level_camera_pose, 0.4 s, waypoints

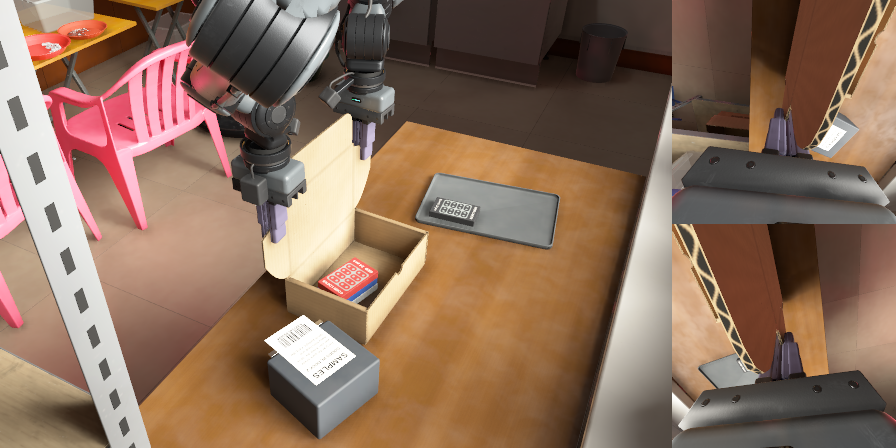R 44 573 990, -1 100 -2, -85 0 52, 5. L -97 572 751, 1 100 2, 87 0 -49, 5. Base. Camera 761, 0 60 80, 100 1 0
R511643497499600498415500552005 L476643438501600502587500451005 B500500500

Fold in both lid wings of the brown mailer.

R512643496499600499429500570000 L478643437500600502596500472000
